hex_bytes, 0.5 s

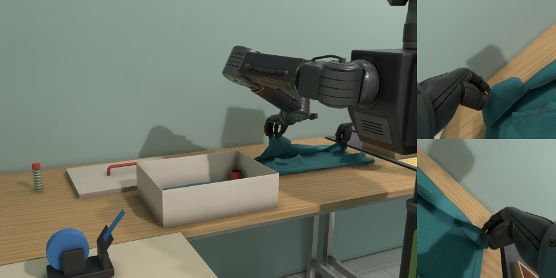R 523 450 1684, -13 94 31, -38 -33 86, 1, tips 14 37 102, 18 50 104, 4 50 105, -10 46 102, -23 47 92. L 248 392 1561, -13 94 31, 38 33 -86, 0, tips 13 -38 102, 18 -49 105, 3 -48 104, -10 -45 102, -23 -47 92. Base. Camera 492, 0 25 97, 100 0 0

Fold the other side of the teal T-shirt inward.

81A9AE89D800800800FFF8008008008008008008008008008008008008008008007DF65389D800800800FFF8008008008008008008008008008008008008008008006307E1800
